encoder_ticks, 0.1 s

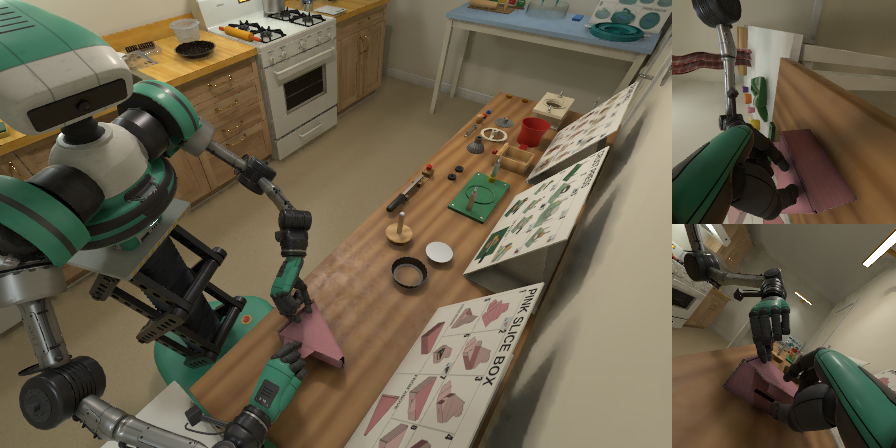R joints 32 38 -18 68 120 -79 -87, 519 -209 931, 13 65 -75, 15 74 66, 12, tips 17 38 125, 15 87 126, 6 44 75, -10 40 66, -22 39 59. L joints 44 15 -47 93 65 -61 -88, 506 -99 946, 60 -33 -73, 49 87 2, 8, tips 15 -31 124, 15 -64 125, 6 -44 74, -10 -40 66, -21 -39 60. Torso joints 301. Base. Camera 701 -445 1658, -20 66 -72, 96 27 -2
2417,2484,1840,2821,3410,1148,1056,12,17,38,125,15,87,126,6,44,75,-10,40,66,-22,39,59,2549,2223,1513,3102,2791,1349,1046,8,15,-31,124,15,-64,125,6,-44,74,-10,-40,66,-21,-39,60,301,0,0,2048

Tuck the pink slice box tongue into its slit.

2455,2520,1799,2890,3342,1175,1154,12,18,38,125,15,87,126,6,44,75,-10,40,67,-21,39,59,2548,2217,1508,3082,2794,1349,1037,8,16,-33,124,16,-64,125,6,-44,75,-10,-40,66,-21,-39,60,301,0,0,2048
